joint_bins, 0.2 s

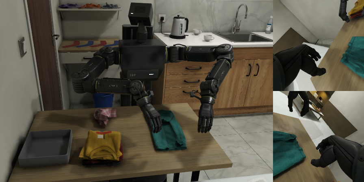R joints 79 34 -82 103 48 -60 49, 580 -31 873, 14 7 -99, 88 45 16, 35, tips 13 16 105, 17 63 105, 3 63 106, -10 64 102, -24 65 91. L joints 109 48 -123 99 72 -28 38, 609 180 873, 14 -8 -99, -88 45 -16, 34, tips 12 -16 105, 17 -63 106, 3 -63 106, -11 -63 102, -23 -65 92. Torso joints 608. Base. Camera 1481 -286 1489, -89 16 -42, 17 99 2

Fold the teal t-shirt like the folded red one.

124 118 126 117 124 128 131 112 128 128 128 128 129 128 128 128 128 128 128 128 128 128 128 119 119 132 129 109 120 152 113 128 128 128 128 128 128 128 127 128 128 128 128 128 128 128 128 128 128 128
